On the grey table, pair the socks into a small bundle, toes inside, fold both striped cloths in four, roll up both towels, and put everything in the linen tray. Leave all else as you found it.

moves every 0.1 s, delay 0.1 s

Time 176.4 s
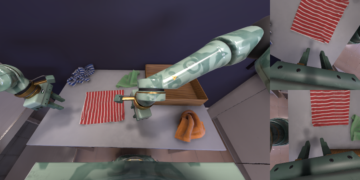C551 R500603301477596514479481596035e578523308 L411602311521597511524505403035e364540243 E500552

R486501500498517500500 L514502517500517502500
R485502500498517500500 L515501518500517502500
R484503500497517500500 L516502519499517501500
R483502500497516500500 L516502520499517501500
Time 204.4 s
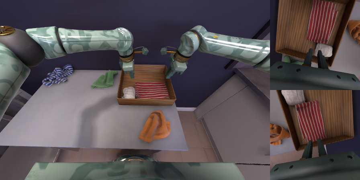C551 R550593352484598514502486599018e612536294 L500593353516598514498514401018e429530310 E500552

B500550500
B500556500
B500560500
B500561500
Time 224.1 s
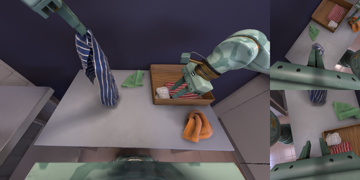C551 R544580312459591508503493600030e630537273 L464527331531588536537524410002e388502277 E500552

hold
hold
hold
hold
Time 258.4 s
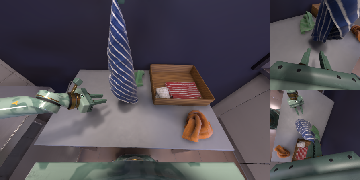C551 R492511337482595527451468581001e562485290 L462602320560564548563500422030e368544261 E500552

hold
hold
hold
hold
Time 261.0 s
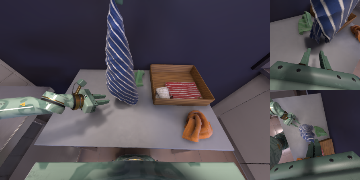C551 R492511337482594527509474596001e562485290 L465605321561563548562500422030e370546264 E500552

R500500500496517505500 L504503500
R500500499497517505500 L504503500
R500500499497517504500 L504502500501500499500
R501499499497517504500 L504502500
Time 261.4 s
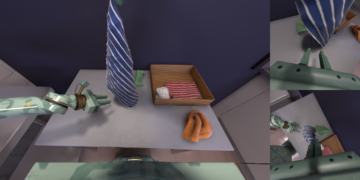C551 R492512337481595527534481592001e562485291 L467606321561563548562500421030e371546267 E500552

R500499500497518505500e499503503 L504502500
R500499500497518505500 L504502500500501500500
R500500500497517505500 L504502500
R500500499497517505500 L503501500
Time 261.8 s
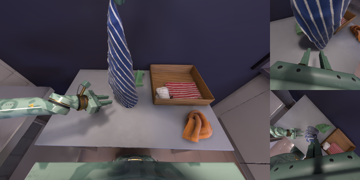C551 R492512337482595527558488581001e562486291 L468607321562562548561500421030e372548268 E500552

R500499498497516505500 L502501500
R501499499498510503500
hold
hold
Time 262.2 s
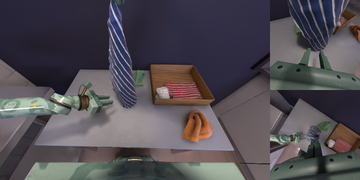C551 R492512337481595527572495569001e562486292 L469608321562562548561500421030e372548269 E500552

hold
hold
hold
hold
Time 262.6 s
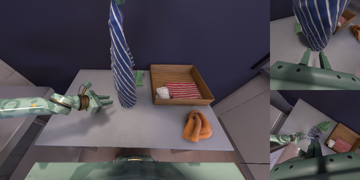C551 R492512337482595527572495569001e562486292 L469608321562562548561500421030e372548269 E500552

hold
hold
hold
hold
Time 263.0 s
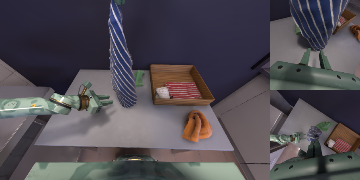C551 R492512337482595527572494569001e562486292 L469608321562562548561500421030e372548269 E500552

hold
hold
hold
hold
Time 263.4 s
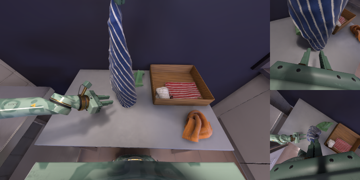C551 R492512337482595527572494569001e562486292 L469608321562562548561500421030e372548269 E500552

hold
hold
hold
hold
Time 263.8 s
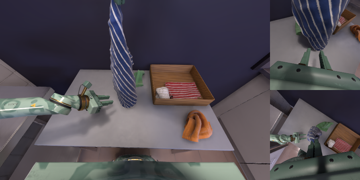C551 R492512337482595527572494569001e562486292 L469608321562562548561500421030e372548269 E500552

hold
hold
hold
hold
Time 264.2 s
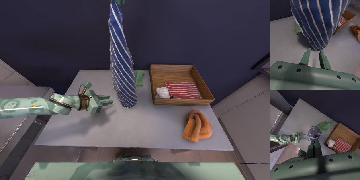C551 R492512337482595527572494569001e562486292 L469608321562562548561500421030e372548269 E500552

hold
hold
hold
hold
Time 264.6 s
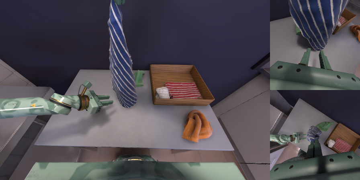C551 R492512337482595527572494569001e562486292 L469608321562562548561500421030e372548269 E500552

R500499499501494498500 L501499499500501500500
R500498499502487496500 L502499498
R500497499503484496500 L503499498500501501500
R500497500503484496500 L504499498499501501500
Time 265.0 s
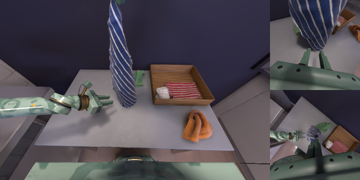C551 R492511337482595526563491577001e562486291 L470608321563562547560500420030e373548269 E500552

R500496500503485496500 L504498498499501501500
R500496500503485495500 L504498498499501501500
R500496499503484495500 L504498497499501501500
R500496499503484496500 L504498497499501502500
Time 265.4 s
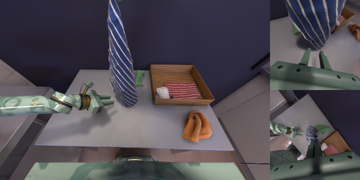C551 R492510337482595527543483589001e561485291 L471607320562564545559500419030e373547271 E500552

R501496499503484496500 L504498497
R501496499503484496500 L505498498
R500496499503484495500 L505498498499500501500
R499496499503484495500 L504498497499501501500
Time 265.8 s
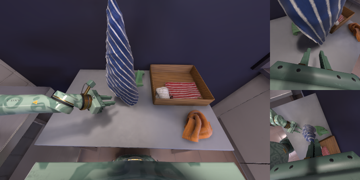C551 R492508337482595527520477595001e561484290 L473606319561565544559500419030e374547273 E500552

R500496500503484496500 L504498497499501501500
R500496500503484496500 L504498498499501501500
R501496500503484496500 L504498498499501502500
R500496499503484495500 L504499497
